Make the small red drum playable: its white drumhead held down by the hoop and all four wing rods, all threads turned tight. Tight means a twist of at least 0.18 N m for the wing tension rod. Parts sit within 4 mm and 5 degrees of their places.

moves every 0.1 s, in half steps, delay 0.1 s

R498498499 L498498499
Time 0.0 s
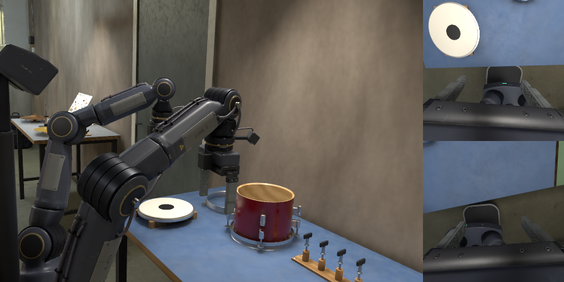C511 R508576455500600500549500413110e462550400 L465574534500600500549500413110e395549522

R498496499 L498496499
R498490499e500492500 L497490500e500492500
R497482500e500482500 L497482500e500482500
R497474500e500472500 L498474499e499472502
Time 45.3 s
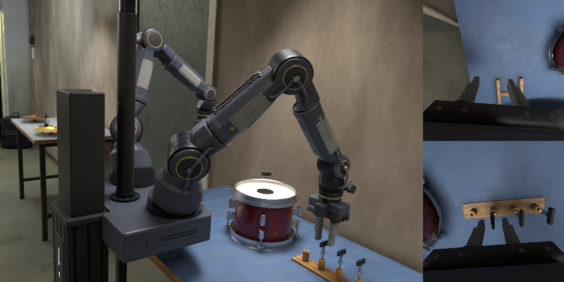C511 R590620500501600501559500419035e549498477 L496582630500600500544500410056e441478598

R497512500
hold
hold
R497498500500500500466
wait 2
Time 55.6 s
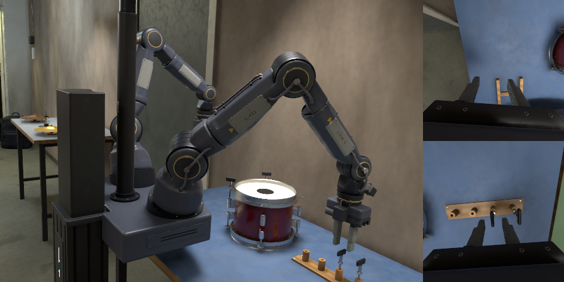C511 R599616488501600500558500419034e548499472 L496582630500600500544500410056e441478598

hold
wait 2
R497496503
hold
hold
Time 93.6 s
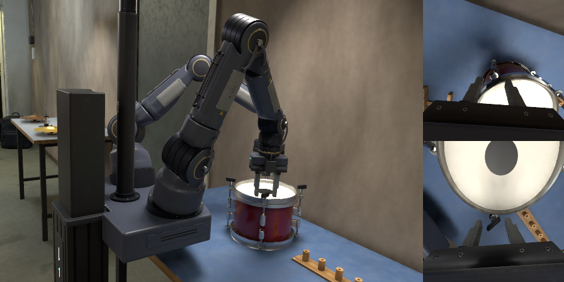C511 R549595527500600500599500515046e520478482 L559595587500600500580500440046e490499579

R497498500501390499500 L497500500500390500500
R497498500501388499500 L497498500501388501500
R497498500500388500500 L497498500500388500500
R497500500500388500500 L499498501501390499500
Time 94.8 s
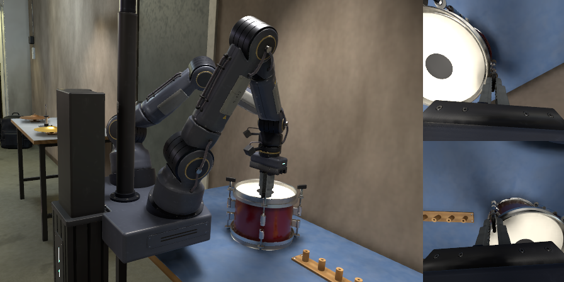C511 R549595527500600500432500573007e524481477 L559595587500600499504501600007e493503559

hold
hold
hold
R497500500500546500500 L497500500500546500500
R497500500500594500500 L497500500500594500500
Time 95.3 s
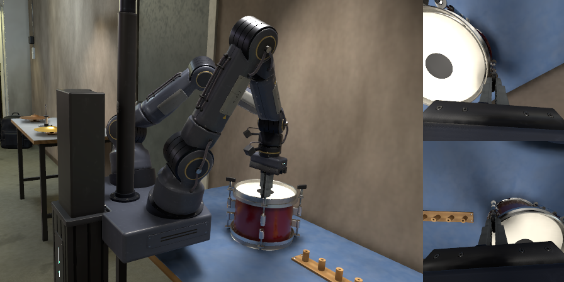C511 R549595527500600500432500573006e524481477 L559595587500600499504501600006e494503559

R497500500499610499500 L497500500500610500500
R497500500499612499500 L496500501500612500500
R497500500500610500500 L496500501500610500500
R497500500500612500500e491494517 L496500501499612501500
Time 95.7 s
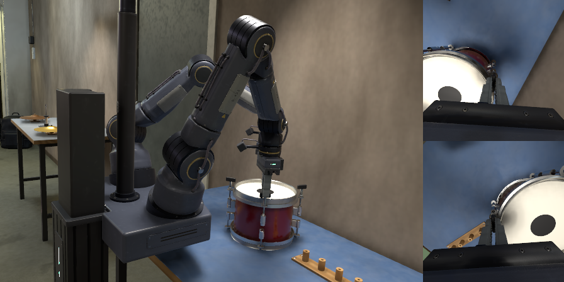C511 R549595527500600500512500599006e522480479 L559595587500600500579500561006e492500567

R497500500500610500500 L497500500499610501500
R497500500500610500500 L497500500499610501500
R497500500500610500500 L497500500499610501500
R497500500500610500500 L497500500499610501500
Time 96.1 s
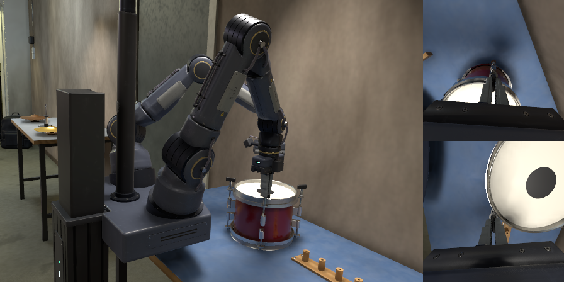C511 R549595527500600500575500566006e521479481 L559595587500600500600500493006e491499573

R497500500500614500500 L497500500497612500500
R497500500500614500500 L497500503497612500500
R497500500499610501500 L497500503499610501500
R497500500499610501500 L497500503499610501500
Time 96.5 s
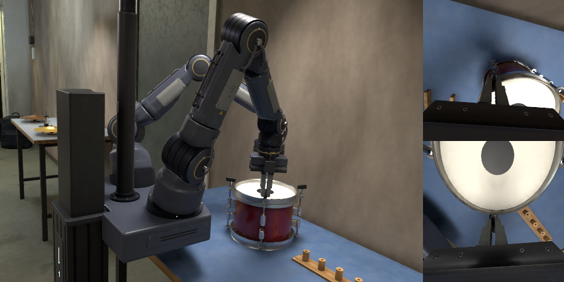C511 R549595527500600500599500488006e519478483 L559595587500600500562500421006e490499581

R497500500500612500500 L497500500499612501500
R497500500500610500500 L497500500501610501500
R497500500499610501500 L497500500500610500500
R497500500499612501500 L499500501499612501500
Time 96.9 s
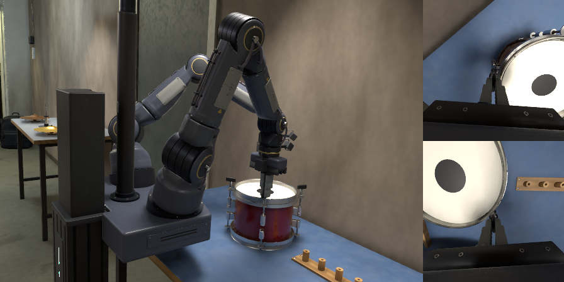C511 R549595527500600500559500419006e517477485 L559595587500600500483500401006e489500589

R497500500500614500500 L499500501499614501500
R497500500500614500500 L499500501500612500500
R497500500500614500500e485496528 L499500501500612500500
R497500500500610500500 L499500501500610500500
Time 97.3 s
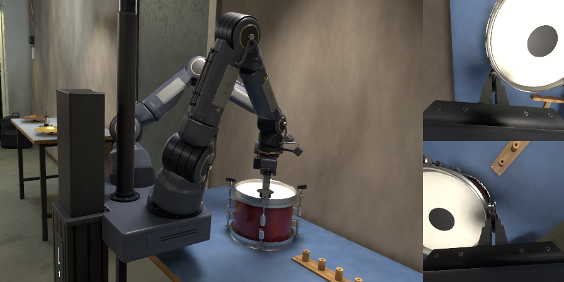C511 R549595527500600500478500402006e515476489 L559595587500600500415500447006e488502596

R497500500500612500500 L499500501500612500500
R497500500500610500500 L499500501499610499500
R497500500500612500500 L499502501499612499500
R497500500500612500500 L499502501500612500500
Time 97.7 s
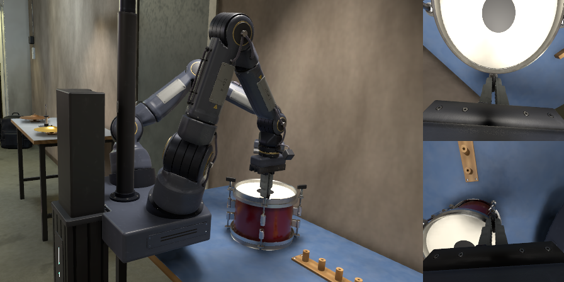C511 R549595527500600500413500450006e511475494 L559595587500600500404500527006e488505602

R497500500500610500500 L499502501500612500500
R497500500500610500500 L497502500499610501500
R497500500500612500500 L497502500499612501500
R497500500500602500540e467508561 L497502500499604501540
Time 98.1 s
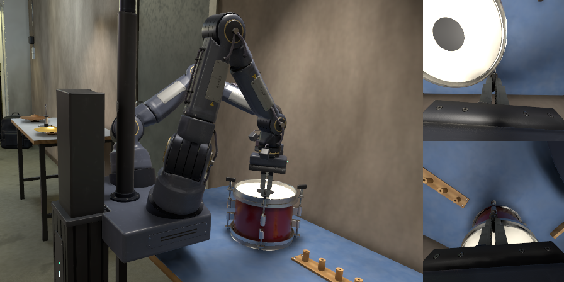C511 R549595527500600500405500532006e506475502 L559595587500600500456500590006e488509607

R497500500500566500500 L499500501499566501500
hold
R499500499
L497500497500500500500
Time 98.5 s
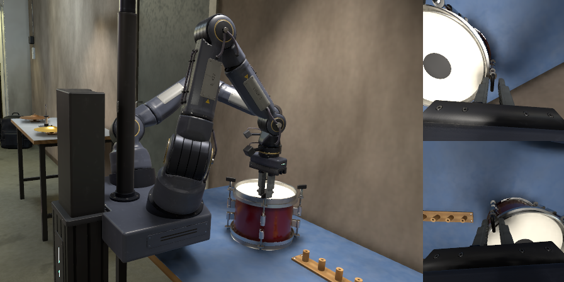C511 R549595527500600501432500573027e502476510 L559595588500600500504500600026e488512610

L496500498
hold
hold
hold
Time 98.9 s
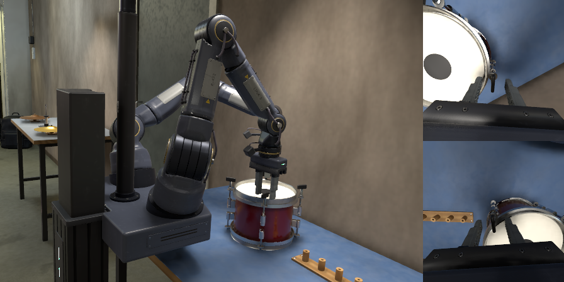C511 R549595527500600500432500573046e502476510 L559595587500600500504500600046e488512610

R497498500500454500500 L499498499500454500500
R497498500500408500500 L499498499500406500500
R499498499500390500500 L499498499500390500500
R499498499500388500500 L499498499501388499500
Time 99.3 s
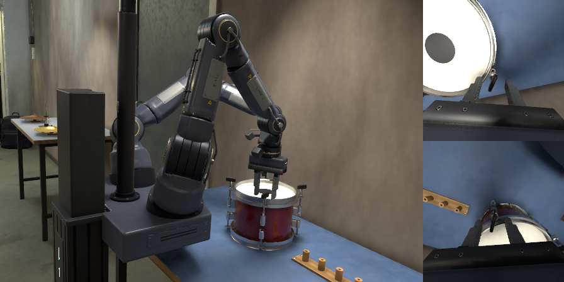C511 R549595527500600500407500537046e504475506 L559595587500600500461500592046e488510609

R499498499500390500500 L497498500501388499500
R499500499500390500500 L496498498500388500500
R497500500500390500500 L499498499500390500500
R497498500501388501500 L499498499500388500500
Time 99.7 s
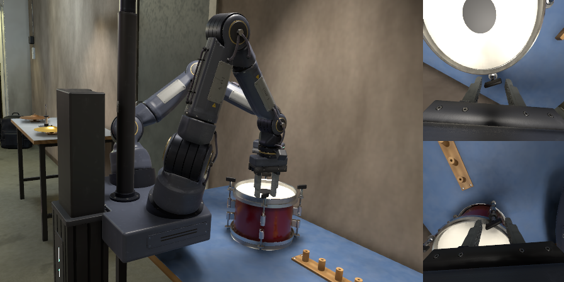C511 R549595527500600500410500456046e510475497 L558595587500600500406500533046e488506603

R497498500501386501500 L497498500500386500500
R497498500500386500500 L497498500500388500500
R497498500500388500500 L497498500501388501500
R497498500500390500500 L497498500501388501500
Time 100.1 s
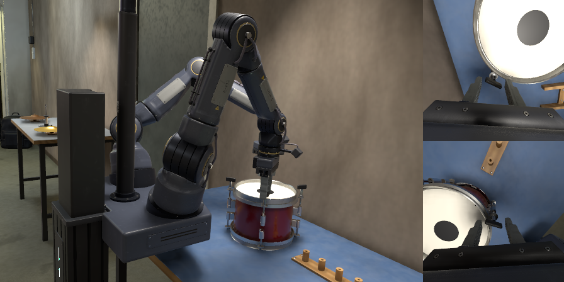C511 R549595527500600500473500404046e514476491 L559595587500600500412500452046e488503597

R499498499500388500500 L499500499500386500500
R499500499500390500500 L497500500501390499500
R497500500500386500500 L497498500501388499500
R497498500500386500500 L497498500500388500500
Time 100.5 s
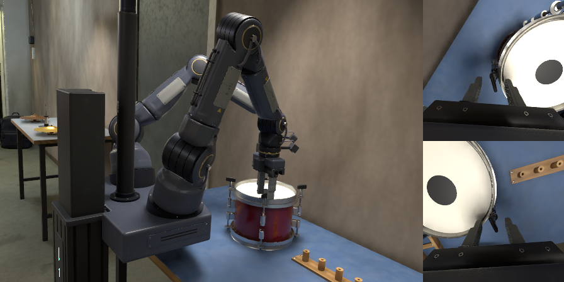C511 R549595527500600500554500416046e517477487 L559595587500600500477500403046e489501590

R497498500500390500500 L497498500500390500500
R497498500500392500500 L497498500500390500500
R497498500500388500500 L497498500500388500500e508498459
R497500500500388500500 L497500500500388500500
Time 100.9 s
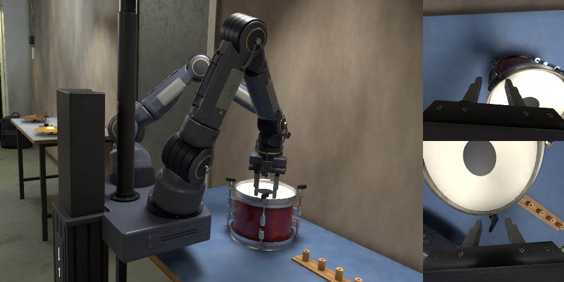C511 R549595527500600500600500493046e519478483 L558595587500600500565500424046e490499581

R499500501500388500500 L499498499500388500500
R497498500500388500500 L497498500500388500500
R497498500500388500500 L497498500500388500500
R497498500500388500500 L497500500500388500500
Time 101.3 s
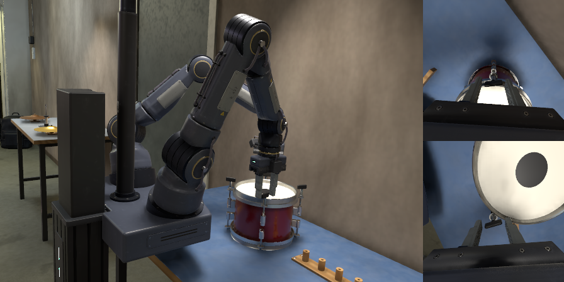C511 R549595527500600500579500561046e521478482 L559595587500600500599500487046e491499575

R497498500500386500500 L497500500501386501500
R497498500500390500500 L497498500503390500500
R497500500500388500500 L497498500501388499500
R497500500500388500460 L496500501500390500460
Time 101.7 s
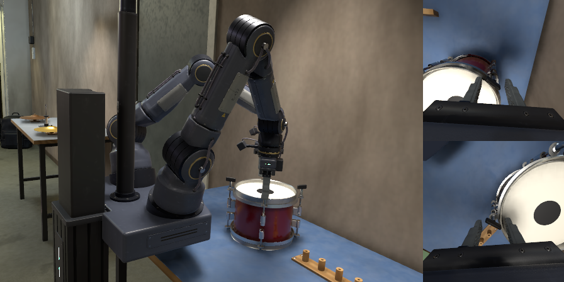C511 R549595527500600500506500600046e523479479 L559595587500600500575500566046e492500567

R499498501500390500460 L497498503500390500460
R499498501500396500460 L499498501501396499460
R497498500500436500500 L497498500501436499500
R497498500500476500470 L497498500500478500500
